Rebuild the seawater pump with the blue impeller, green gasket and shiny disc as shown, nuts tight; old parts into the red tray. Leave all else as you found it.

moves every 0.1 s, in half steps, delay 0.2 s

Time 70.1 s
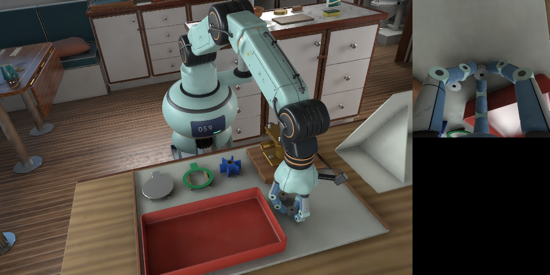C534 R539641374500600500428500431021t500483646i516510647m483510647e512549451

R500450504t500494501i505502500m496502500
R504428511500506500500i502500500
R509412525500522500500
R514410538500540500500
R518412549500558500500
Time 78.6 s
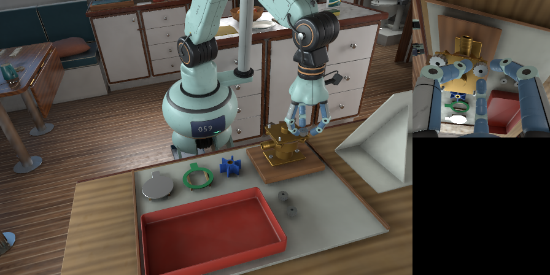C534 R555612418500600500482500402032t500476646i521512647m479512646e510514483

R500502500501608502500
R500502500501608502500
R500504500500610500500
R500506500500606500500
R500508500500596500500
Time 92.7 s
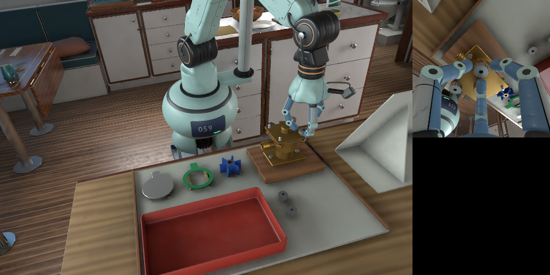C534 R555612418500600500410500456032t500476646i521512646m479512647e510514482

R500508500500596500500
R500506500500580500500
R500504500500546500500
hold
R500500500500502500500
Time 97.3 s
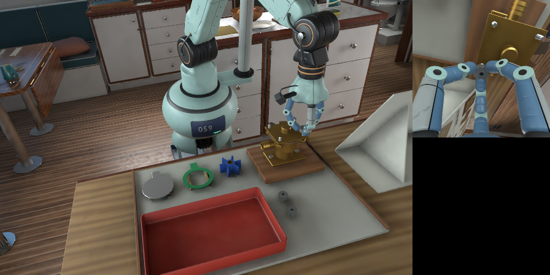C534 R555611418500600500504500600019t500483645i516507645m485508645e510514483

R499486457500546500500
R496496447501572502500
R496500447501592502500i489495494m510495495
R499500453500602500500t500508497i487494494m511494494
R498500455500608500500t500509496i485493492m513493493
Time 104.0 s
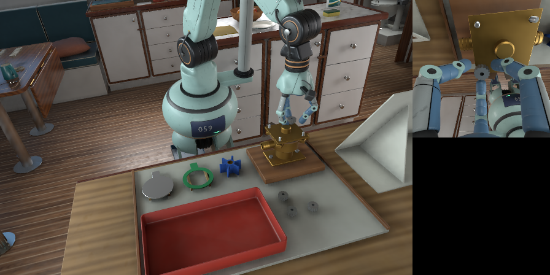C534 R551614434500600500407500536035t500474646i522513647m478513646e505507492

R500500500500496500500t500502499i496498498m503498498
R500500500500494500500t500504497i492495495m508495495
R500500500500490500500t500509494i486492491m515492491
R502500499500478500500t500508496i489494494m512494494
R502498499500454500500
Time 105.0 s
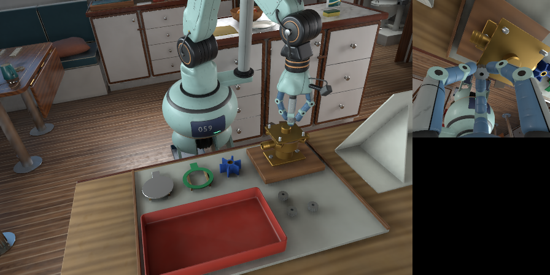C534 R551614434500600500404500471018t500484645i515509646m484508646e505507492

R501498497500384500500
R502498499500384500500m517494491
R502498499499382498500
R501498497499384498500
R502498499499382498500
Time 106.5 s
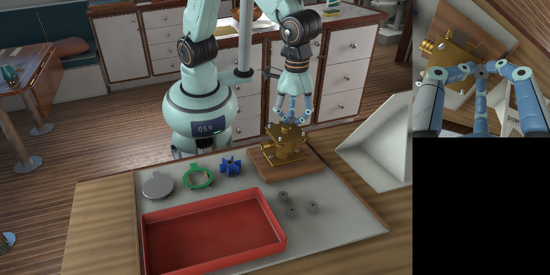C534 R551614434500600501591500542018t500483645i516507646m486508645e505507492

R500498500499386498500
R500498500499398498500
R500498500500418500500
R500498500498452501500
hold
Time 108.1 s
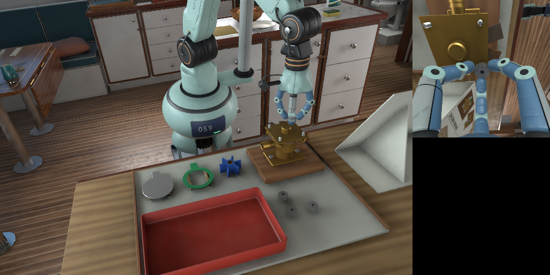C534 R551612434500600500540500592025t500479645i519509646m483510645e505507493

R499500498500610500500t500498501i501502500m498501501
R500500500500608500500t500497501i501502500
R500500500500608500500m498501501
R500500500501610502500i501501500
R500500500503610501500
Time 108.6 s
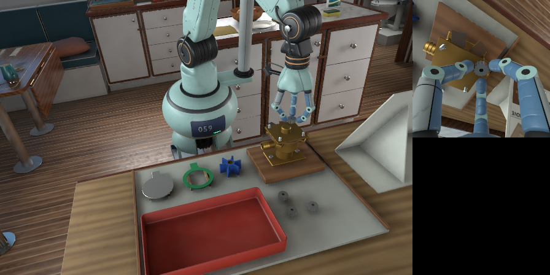C534 R551612434500600500599500514029t500478646i520511646m481511646e505506493

R500500500500610500500
R500500500500610500500m499500500
R500500500500608500500
R500500500500608500500
R500500500501610502500
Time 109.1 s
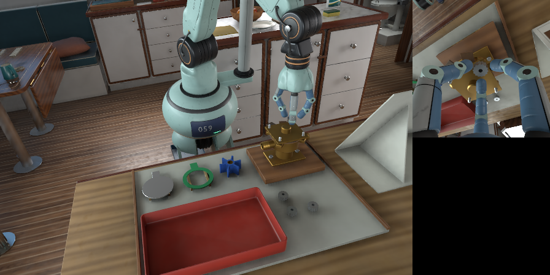C534 R551612434500600500563500422032t500476646i521512646m480512647e505506493

R500500500503608501500
R500500500500608500500
R500500500500610500500
R500500500500610500500
R500500500500608500500
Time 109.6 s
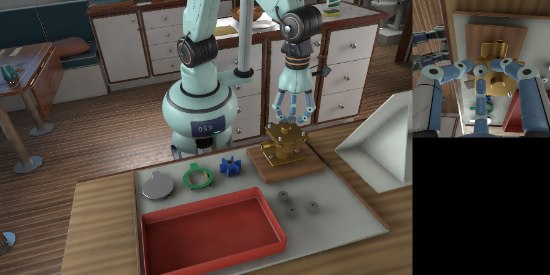C534 R551612434500600500467500406032t500476646i521512646m479512647e505506493

R500502500501612502500
R500504500501608502500
R500508500500606500500
R500508500500596500500
R500506500501578502500
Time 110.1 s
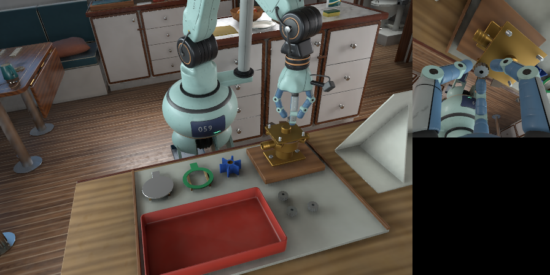C534 R551612434500600500402500480032t500476646i521512646m479512647e505507493

R500504500500544500500
R500502500500516500500
hold
hold
R500500500500498500500t500505500i495497500m505497500
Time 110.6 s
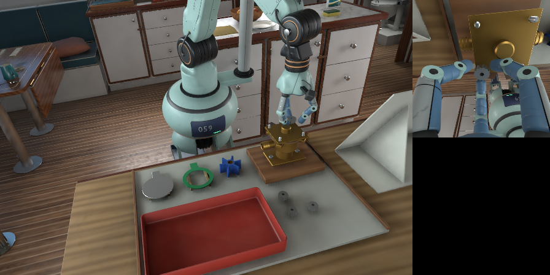C534 R551614434500600500407500537032t500476646i521512646m479512647e505507492

R500500500500496500500t500503500i499499500m502499500
R500500500500496500500t500505498i493496497m508496497
R500500500500494500500t500504500i496498500m505498500
R500500500500488500500
R500500500500478500500i503502501m498501501
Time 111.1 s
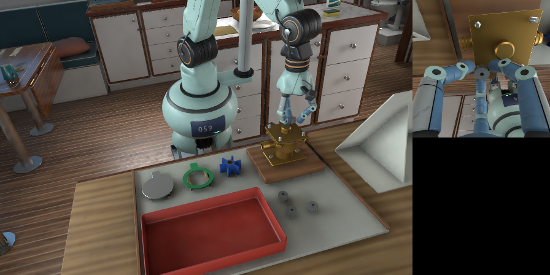C534 R551614434500600500406500535025t500480646i518510646m482510646e505507492

R500500500500454500500i498499499m503498499
R500500500500430500500t500506497i491495495m510494495
R500500500499406498500t500511494i484491492m517491491
R500500500499392498500t500513493i484490491m519491489
R500500500499384498500m519493490
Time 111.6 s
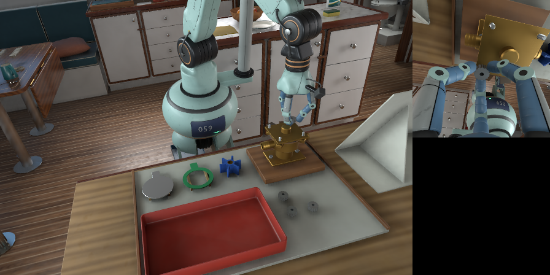C534 R551613434500600501400500501020t500483646i515509646m483508647e505507492

R499498498500382500500t500511494
R499498498500384500500
R501498497499384498500i486491492m519495490
R501498497499384498500
R501498497499384498500
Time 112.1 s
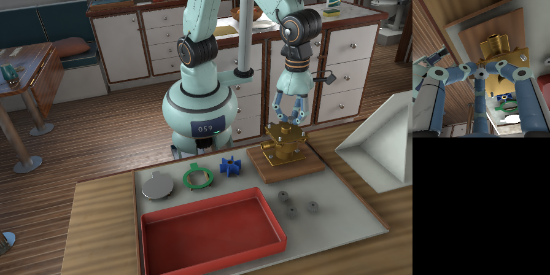C534 R551614434500600501451500413018t500484645i514508645m484506646e505507492

R501498497499384498500
R501498497499382498500
R502498499499382498500
R504498498500382500500
R504498498498384501500t500512494m519496491
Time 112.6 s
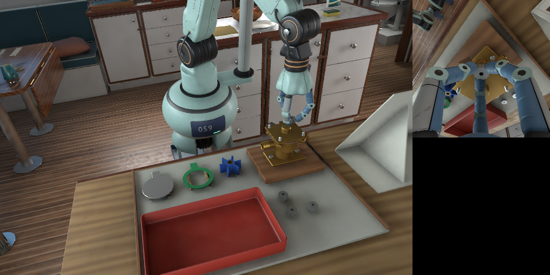C534 R550614434500600500554500416018t500483645i515508645m484507646e505507492

R504498498499382498500
R502498499499382498500
R502498499499382498500
R503498501499382498500
R503498501499384498500
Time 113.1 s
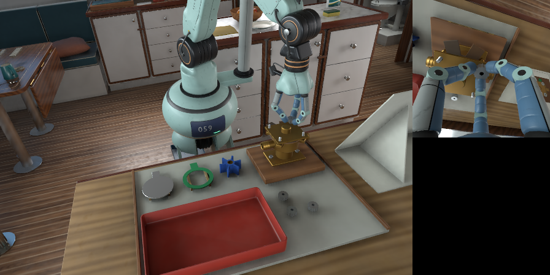C534 R550614434500600500600500509018t500483645i515508645m485507646e505507492

R503498501499384498500
R503498501498386501500
R503498501498398501500
R501498502499416498500
R500498500499452498500
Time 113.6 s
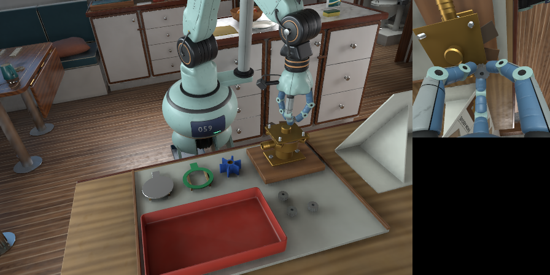C534 R550613434500600500537500593018t500484645i516508645m486508646e505507492

R500498500500484500500
hold
Ri483492491m516494491
hold
hold
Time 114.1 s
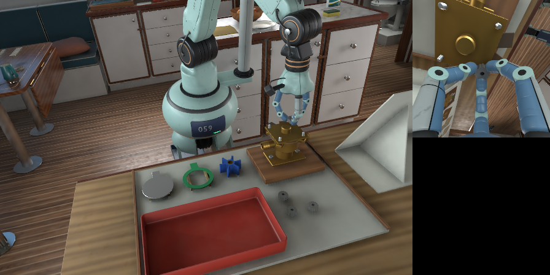C534 R551613434500600500498500600018t500484645i516508646m486508646e505507492

hold
R501496502
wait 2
R501498502500502500500t500509496i486495494m512495494
R501496502500508500500t500503499i495498498m504498498
R501494502500534500500t500499500i501500500m499501500
R501492502500564500500t500497500i503502500m497502500
R500490500500588500500t500496500i503503500m496502500
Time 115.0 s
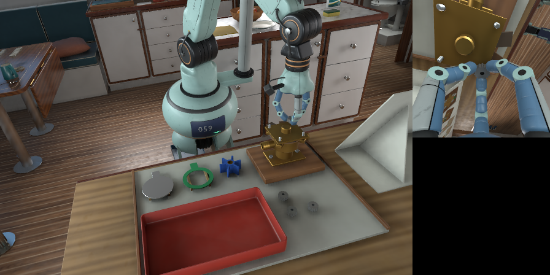C534 R551613434500600500504500600019t500483646i517507646m485509646e505507492

R500492500500602500500
R500496500500608500500t500498500i501501500m497501500
R500498500503610501500t500498500i501501500m498501500
R500498500503610501500t500498500i501502500m498501500
R500500500500610500500
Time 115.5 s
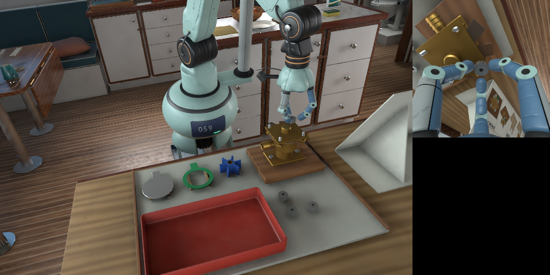C534 R551611434500600500573500568028t500479646i520510646m482511646e505506493

R500500500500610500500
R500500500501608502500
R500500500501608502500t500499500
R500500500500608500500
R500500500500608500500
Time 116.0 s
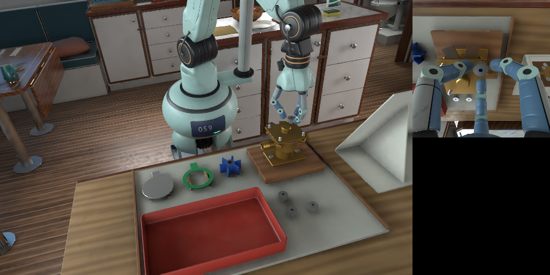C534 R551611434500600500593500463031t500477646i521512646m480512646e505506493

R500500500500610500500t500500501
R500500500500610500500
R500500500502610499500
R500500500502610499500
R500500500501608502500
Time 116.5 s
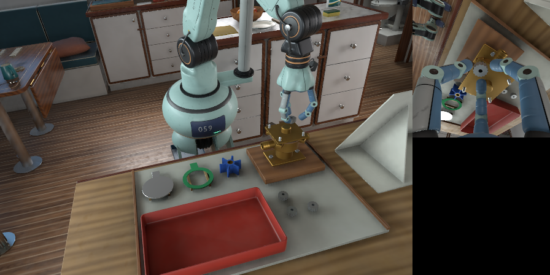C534 R551611434500600500516500401032t500476647i521512646m480512646e505506493

R500500500501608502500
R500500500500610500500
R500500500500610500500
R500502500501608502500
R500506500501610502500
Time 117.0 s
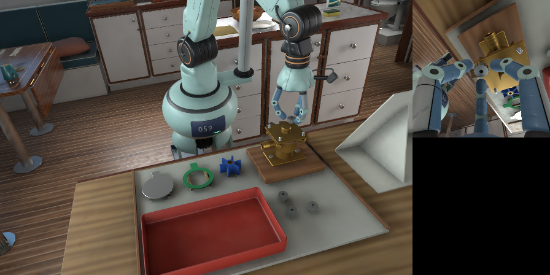C534 R551611434500600500424500435032t500476647i521512646m480512646e505506493

R500508500500606500500
R500506500500594500500
R500506500500578500500
R500504500500546500500
R498502501501516502500
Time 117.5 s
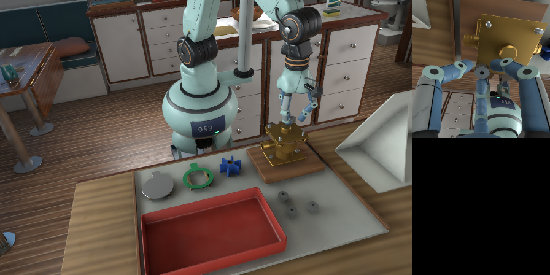C534 R551613434500600500401500517032t500476647i521512646m480512646e505507493

hold
R500500500
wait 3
R500502500
hold
hold
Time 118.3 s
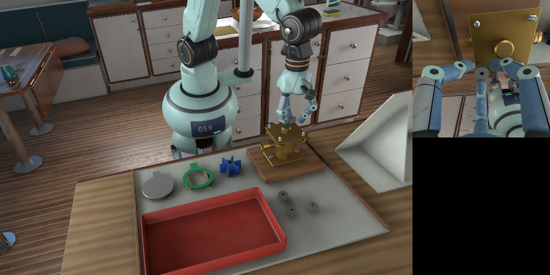C534 R551613434500600501407500537032t500476647i521512646m480512646e505507492

hold
Rt500506500i490495501m509495501
R500500500499498498500
R500500500499496498500t500506500i494497500m506497500
R500500500500494500500t500506500i499500499m501500499
R502500499500490500500t500503499i493496497m507496497
R502500499500478500500t500508496i485492493m514492493
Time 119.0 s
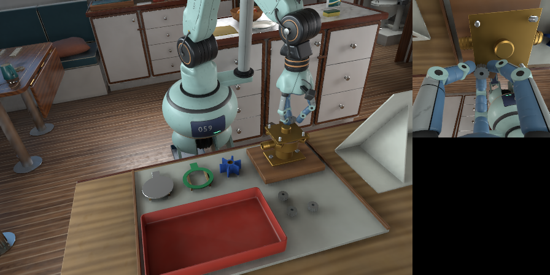C534 R550613434500600500406500535021t500482647i516509648m484509648e505507493

R500500500500454500500t500512493i479487488m521488488
R500500500500430500500t500513493i479487488m522489488
R502500499500406500500
R500500500499390498500
R500500500499384498500m522491488
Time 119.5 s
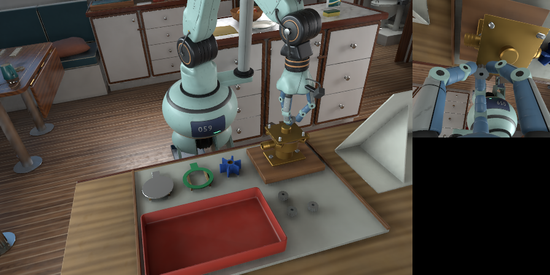C534 R551613434500600500400500502018t500484646i514508647m484507647e505507492

R500500500499382498500i481489489
R500498500500384500500
R500498500500384500500
R500500500499382498500
R500500500499382498500
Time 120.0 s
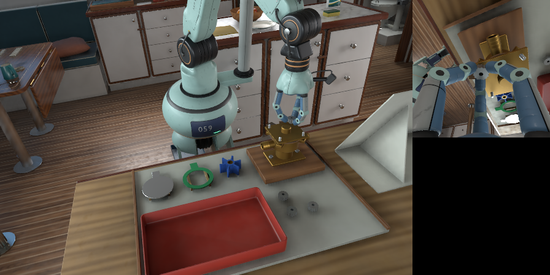C534 R551613434500600500450500413017t500484646i514508647m484507647e505507492

R501498497500384500500
R501498497500384500500
R501500497499380498500m523492488
R499500498499382498500
R501498497500382500500
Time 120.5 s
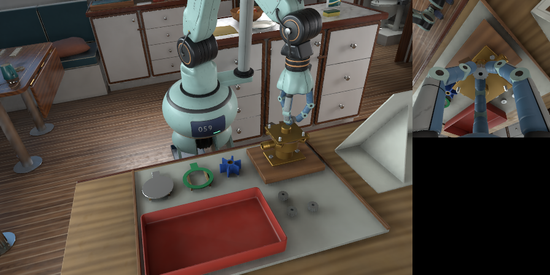C534 R551613434500600500554500416018t500483646i514508647m484507647e505507492

R502498499500384500500
R502500499499382498500
R502500499499384498500
R502498499500384500500
R502498499500384500500
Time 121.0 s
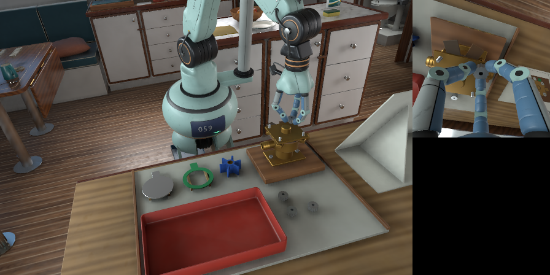C534 R550613434500600500600500509017t500483646i515507647m485507647e505507493

R502500499499384498500
R502500499499384498500
R502498499499398498500i479491488m521492488
R502500499499418498500
R502500499500452500500
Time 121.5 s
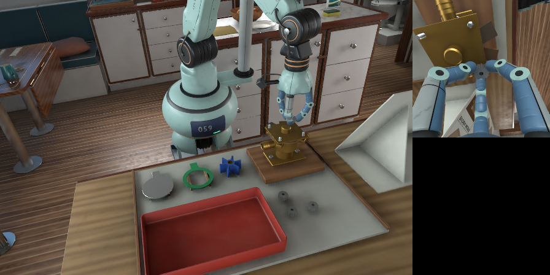C534 R550613434500600501537499593017t500483646i515507648m486508647e505507492

R502498499500484500500
hold
hold
Rt500510496i483493492m516493492
R502498499498510501500t500503499i494498498m506497498
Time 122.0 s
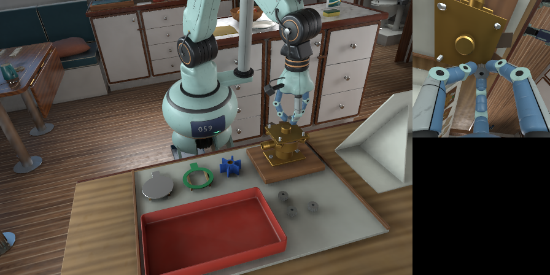C534 R550613434500600501498499600017t500484646i515508648m486508647e505507492

R503496501500536500500t500499500i501500500m499501500
R503494501500564500500t500497500i503501500m497501500
R500492500500588500500t500495499i503502499m495502499
R500492500500602500500t500492500i505505498m493503499
R500496500501610502500t500495500i504504498m495503499
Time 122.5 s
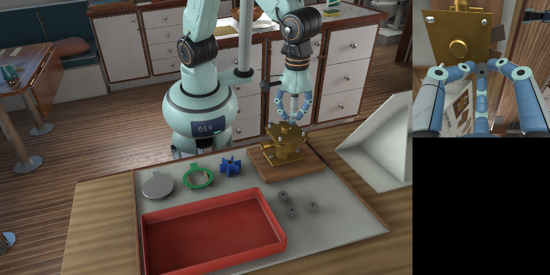C534 R551612434500600500531500595023t500481647i519509648m484510648e505507493

R500498500501612502500i502502499
R500500500500610500500m499500500
R500500500500610500500i499500500
R500500500500610500500m501500500
R500500500501608502500m501500500
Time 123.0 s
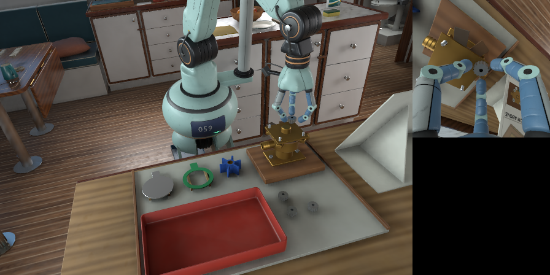C534 R551611434500600500597500523034t500475646i522512646m478512647e505506493

R500500500503608501500
R500500500502608499500
R500500500500610500500
R500500500500610500500
R500500500501610502500
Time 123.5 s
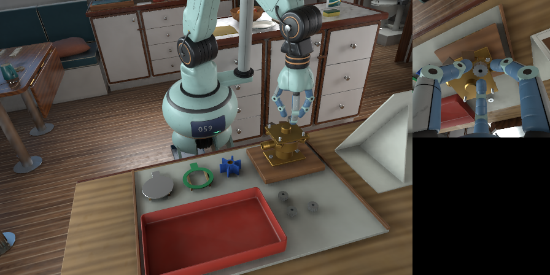C534 R551611434500600500570500429033t500475646i521512646m479512647e505506493

R500500500501610502500
R500500500500610500500
R500500500500610500500
R500498500500610500500
R500500500501610502500
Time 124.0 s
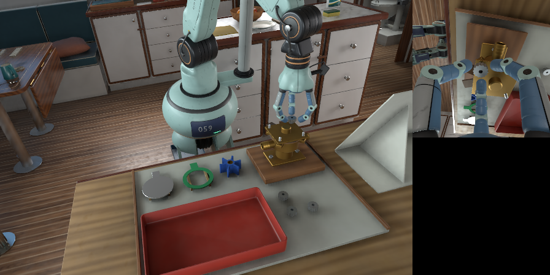C534 R551611434500600500476500403033t500475646i521512646m479512647e505506493

R500500500501610502500
R500502500500610500500
R500504500500610500500
R500508500500606500500
R500508500501596502500
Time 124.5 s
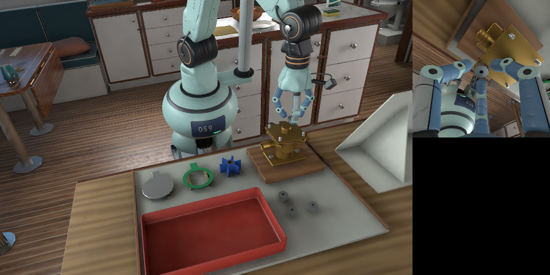C534 R551612434500600500404500470033t500475646i521512646m479512647e505506493

R500506500501578502500
R500504500500546500500
R500502500500516500500
hold
hold
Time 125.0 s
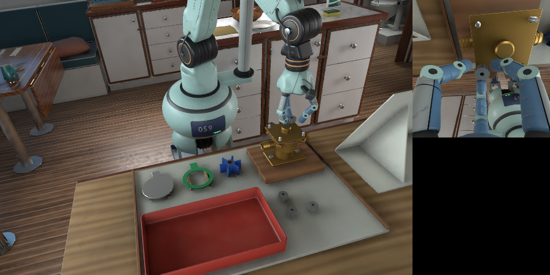C534 R551613434500600500407500537033t500475646i521512646m479512647e505507492

Rt500505500i495497500m505497500
R500500500500498500500t500503500i498499500m502499500
R500500500500496500500t500505498i493496497m507496497
R500500500500494500500t500504500i496498500m504497500
R500500500500488500500
R500500500500478500500i503502501m498501500
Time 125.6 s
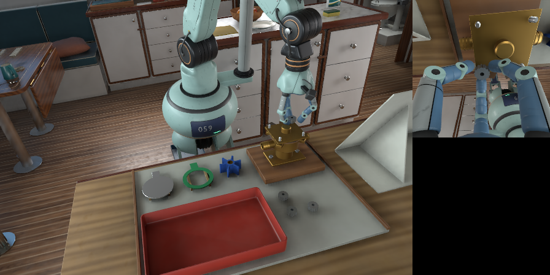C534 R551613434500600500406500535026t500479646i518510646m482510646e505507492

R500500500500454500500t500504501m498501500
R500500500499430498500t500504500
R500500500499406498500t500503498i495497498m506497498
R498500501500390500500t500507496i487492495m513493495
R498500501500384500500t500512493i482489491m519490490
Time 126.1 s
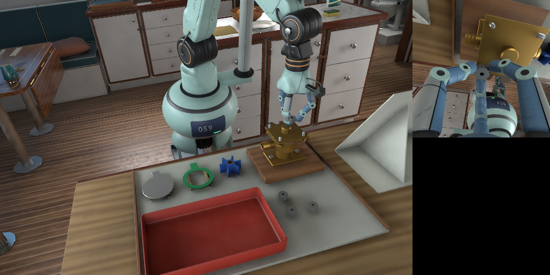C534 R551613434500600500400500502024t500484647i519511646m481510647e505507492

R500500500499382498500t500513493
R500500500499382498500
R500498500499384498500i486493493m517491491
R499498498500384500500
R499498498500382500500
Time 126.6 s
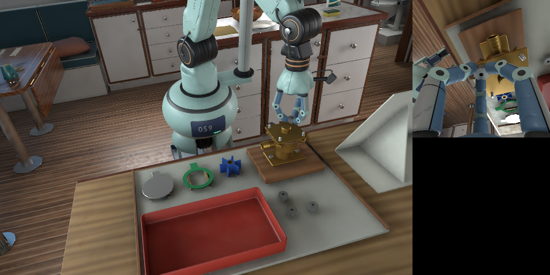C534 R551613434500600500450500413017t500484646i514507645m484508646e505507493

R499498498499382498500
R499498498499384498500
R501498497499382498500
R501500497500384500500
R501498497500382500500
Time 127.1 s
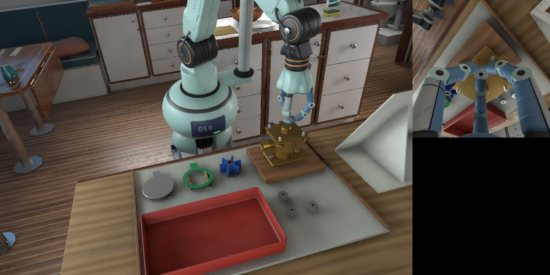C534 R551613434500600500554500416017t500484646i514507645m484508646e505507493

R501498497499382498500m516491491
R503498496499384498500
R503498496499384498500
R503498496499384498500
R503496496497382499500m515490491
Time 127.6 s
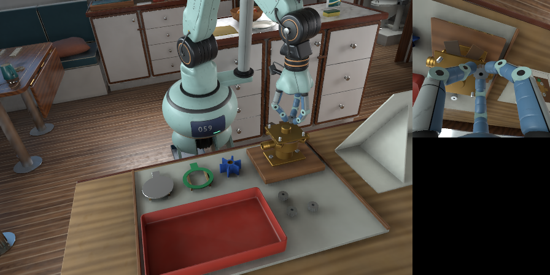C534 R550613434500600501600500509017t500484646i514507645m484508646e505507493

R504496498497384499500
R504494498499386498500
R504494498499398498500
R504496498499418498500
R503498501500450500500
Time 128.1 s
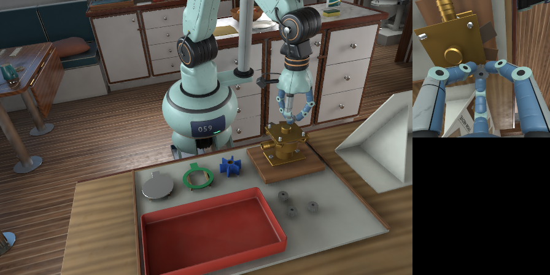C534 R550612434500600500538500593017t500484646i514507645m484508646e505507493

R502498499500482500500
hold
Rt500512494i485493491m515489491
R503498501
R503488501
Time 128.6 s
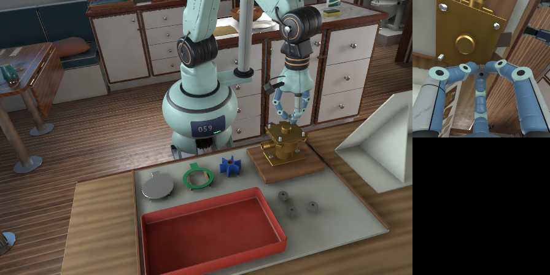C534 R550612434500600501499499600017t500484646i514507645m484508646e505507493

R503476496
R501470486500508500500
R500474470500520500500t500508497i492496496m511492494
R499486453500544500500
R499496441500568500500
